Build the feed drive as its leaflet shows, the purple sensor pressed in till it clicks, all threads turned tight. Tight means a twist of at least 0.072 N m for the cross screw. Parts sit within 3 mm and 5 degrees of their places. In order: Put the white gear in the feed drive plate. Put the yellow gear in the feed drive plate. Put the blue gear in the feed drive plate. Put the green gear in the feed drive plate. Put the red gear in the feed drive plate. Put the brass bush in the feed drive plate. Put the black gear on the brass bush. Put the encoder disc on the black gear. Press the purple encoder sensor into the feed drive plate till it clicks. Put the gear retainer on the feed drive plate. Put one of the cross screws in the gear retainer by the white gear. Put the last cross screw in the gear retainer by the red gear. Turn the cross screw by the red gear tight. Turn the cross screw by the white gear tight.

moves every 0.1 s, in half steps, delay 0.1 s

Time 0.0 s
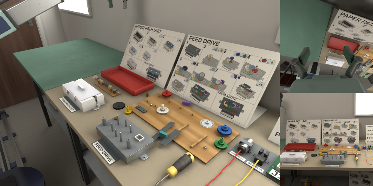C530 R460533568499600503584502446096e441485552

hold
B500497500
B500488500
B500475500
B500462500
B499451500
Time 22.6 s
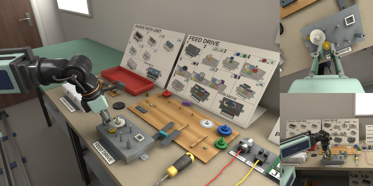C530 R464606385528595510534500406020e423553381

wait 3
R500474500
R507450500
R540442501
R578456502501500498503
R611474503
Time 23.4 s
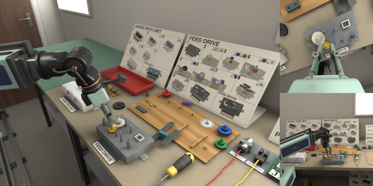C530 R468599385529595510534500406020e425548381

R626488503501500496500
R633496503501500496500
R633500503501500496500
R633500503501500496500
R633500503502500494500
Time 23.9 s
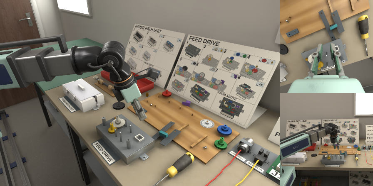C530 R494597386531595511534500406023e449546381

R633500503502500494503
R635500504
R635500504502500497500
R635498504502500497500
R633500503501500496500
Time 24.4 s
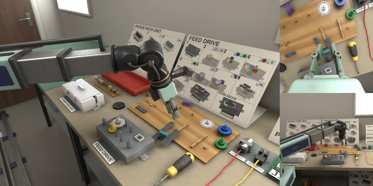C530 R523597386533594512534500406026e476546380

R631500502501500496500
R629502502501500496500
R624504502502500494503
R607510502
R585516502
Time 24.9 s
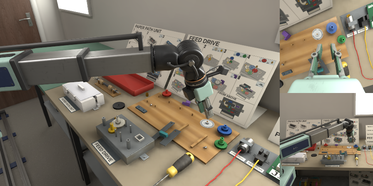C530 R550597387536592513534500406027e502546380

R569522501
R561526503
R555528501
R548528501
R532520500
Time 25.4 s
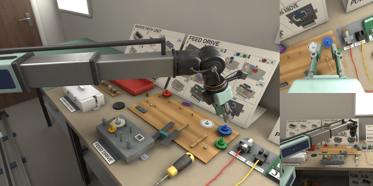C530 R565602387537592513534500406029e518550380

R517510500
hold
hold
hold
R499510502
R497522501
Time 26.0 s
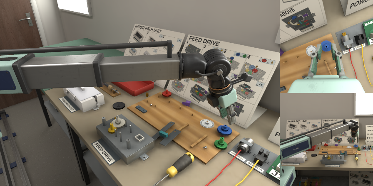C530 R568604387537592513534500406029e522552380

R497530501
R497532501
R500530500
R500530500
hold
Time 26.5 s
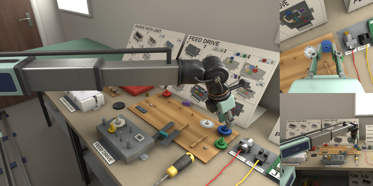C530 R567610387537592513534500406029e521557380

R500510500
hold
R500500500500500500478
hold
hold
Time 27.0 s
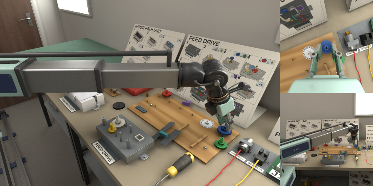C530 R567612387537592513534500406026e521559380

hold
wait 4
R500478500
R494452501
R477428502
R456416501
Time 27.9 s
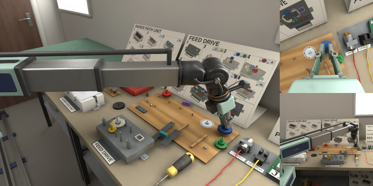C530 R567609387537592513534500406011e521557380

R431414502
R411420503
R393442505
R380466506
R373484506
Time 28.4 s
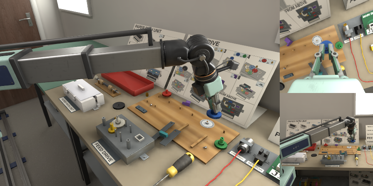C530 R553593388537592513534499406011e507542381

R370494504
R370498504
R370500504
R369500505
R369500505
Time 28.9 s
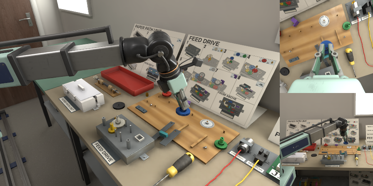C530 R526591389537592513534500406011e480541382

R369500505
R369500505
R369500505
R371502505
R381504504
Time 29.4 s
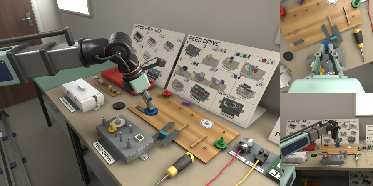C530 R498590390537592513534499406011e452541383

R396508504
R426518503
R456526501
R483522500
hold
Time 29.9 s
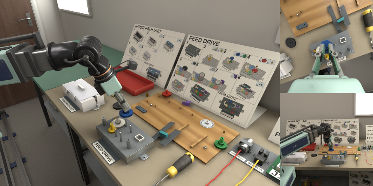C530 R478593391537592513534499406011e432544384

hold
R500502500
hold
hold
R500506500
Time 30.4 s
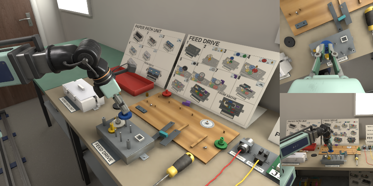C530 R477595391537592513534500406011e431545384

R500512500
R500520500
R500524500
R500530500
R498534499
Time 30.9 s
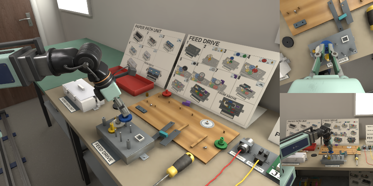C530 R477598391537592513534500406011e431547384

R498538499
R500534500
R500524500
R500512500
hold
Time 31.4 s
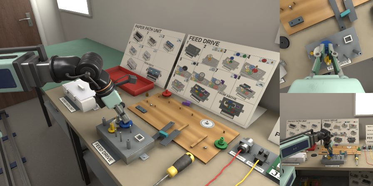C530 R477605391537592513534500406011e431553384

hold
hold
R500500500502500501510
R500500500502500501509
hold
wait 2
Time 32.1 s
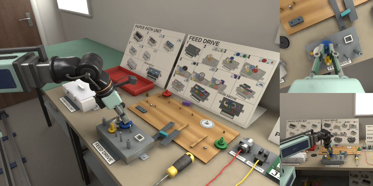C530 R477605391537592514534500406020e431553384

hold
hold
hold
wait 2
R503474499
R514450497
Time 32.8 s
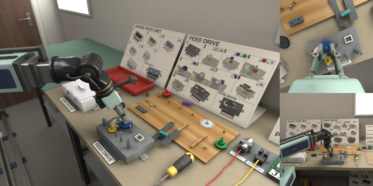C530 R477605391537592514534500406020e431553384

R548448489
R588464480500502500503
R618484471500504500500
R632494469500506500504
R632500469
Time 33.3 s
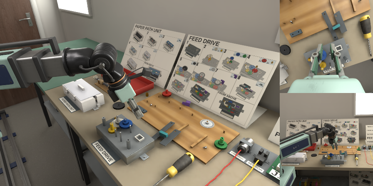C530 R492597388537592513533500405024e443547382

R634500470499506502500
R632500469
R633500467498506499503
R633500467498504499500
R632500469498506499500
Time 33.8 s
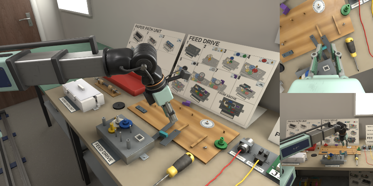C530 R520597381537592511529500404027e471546376

R629502469
R623506472500504500500
R604514474
R584520479500502500500
R567528483
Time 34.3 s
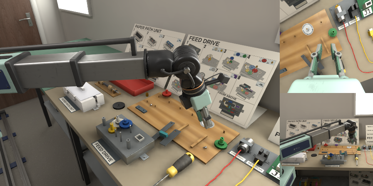C530 R545598375536593510526500404027e498547371

R558532486
R552534487
R546532490
R531522494
hold
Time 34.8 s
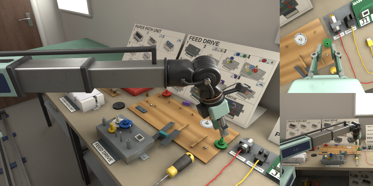C530 R557605372536593510526500403027e511552368

hold
hold
R500510500
R498522499
R498530499
R498532499
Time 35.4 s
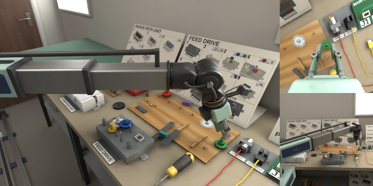C530 R558607371537593510526500403027e512555368

R500532500
R500530500
R500520500
hold
R500502500
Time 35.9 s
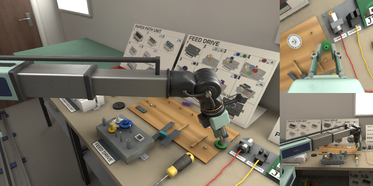C530 R558614371537593510526500403027e512560368

R500500500500500500480
hold
hold
hold
hold
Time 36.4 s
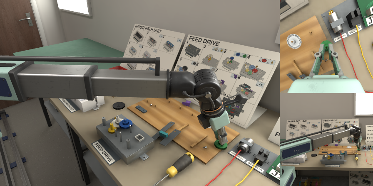C530 R558614371537593510526500403011e512561368

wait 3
R500476500
R496452499
R477428502
R457418503
R432416505
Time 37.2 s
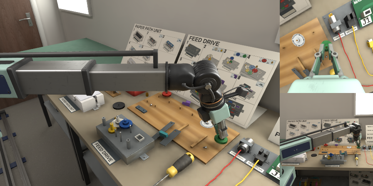C530 R556606371537593510526500403011e511555368

R413420507
R393440508
R381464509500498500500
R373484509500496500500
R372496508
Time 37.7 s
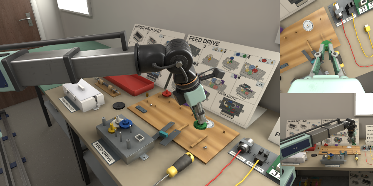C530 R536592373537592510526500404011e493542370

R371500509500496500500
R371500509502496501500
R369500508502494501500
R369500508
R369500508500496500500
